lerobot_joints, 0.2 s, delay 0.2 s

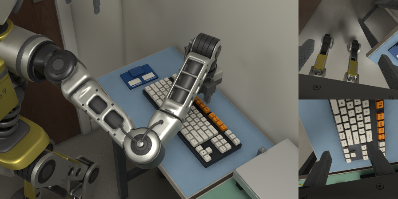R joints -63 68 88 111 -90 115 -63, 228 -526 162, -1 1 -100, 89 -45 -1, 60. L joints 102 13 -82 92 103 -101 80, 404 -3 206, 0 0 -100, 0 -100 0, 110. Torso joints 388. Base. Camera -493 -780 1025, 58 33 -75, 50 -87 0
{"right_j1.pos": -63.3, "right_j2.pos": 68.3, "right_j3.pos": 88.0, "right_j4.pos": 111.3, "right_j5.pos": -90.4, "right_j6.pos": 115.3, "right_j7.pos": -63.3, "right_grip.pos": 55, "left_j1.pos": 102.3, "left_j2.pos": 13.3, "left_j3.pos": -81.8, "left_j4.pos": 91.6, "left_j5.pos": 102.5, "left_j6.pos": -100.6, "left_j7.pos": 80.3, "left_grip.pos": 100, "t1.pos": 388.4, "forward.pos": 0.0, "left.pos": 0.0, "turn_left.pos": 0.0}

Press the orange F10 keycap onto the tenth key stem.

{"right_j1.pos": -63.2, "right_j2.pos": 68.3, "right_j3.pos": 87.6, "right_j4.pos": 111.2, "right_j5.pos": -90.4, "right_j6.pos": 115.1, "right_j7.pos": -63.3, "right_grip.pos": 55, "left_j1.pos": 102.3, "left_j2.pos": 13.3, "left_j3.pos": -81.8, "left_j4.pos": 91.6, "left_j5.pos": 102.5, "left_j6.pos": -100.6, "left_j7.pos": 80.3, "left_grip.pos": 100, "t1.pos": 388.5, "forward.pos": 0.0, "left.pos": 0.0, "turn_left.pos": 0.0}
